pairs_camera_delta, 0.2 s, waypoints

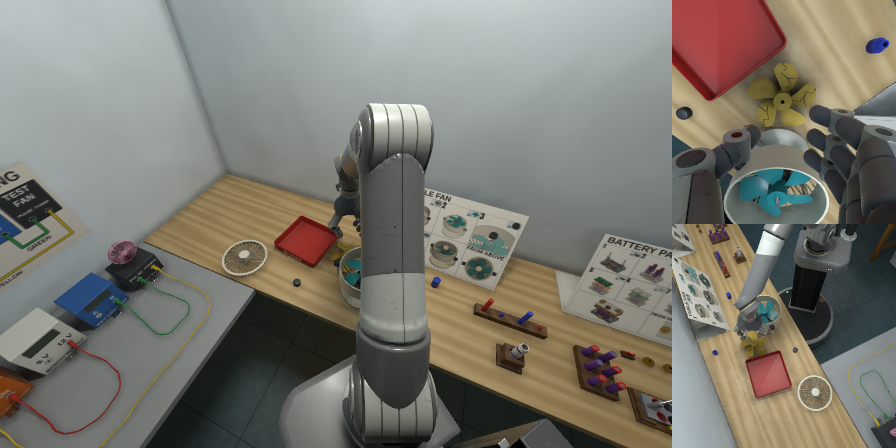R 51 22 976, 3 70 72, 93 -27 23, 53, tips 0 -39 176, 30 37 178, 0 37 178, -30 37 178. Base. Head -27 46. Camera 890, 0 -70 -72

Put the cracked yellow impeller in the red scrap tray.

position x=+0 y=+31 z=+36 rotation rx=+0.6 ry=+0.9 rz=+1.0 thumb thumb_x=+0 thumb_y=-1 thumb_z=+0 index index_x=+0 index_y=+0 index_z=+0 middle middle_x=+0 middle_y=+0 middle_z=+0 ring ring_x=+0 ring_y=+0 ring_z=+0 | base forward=+0 left=+0 turn_left=+0.0
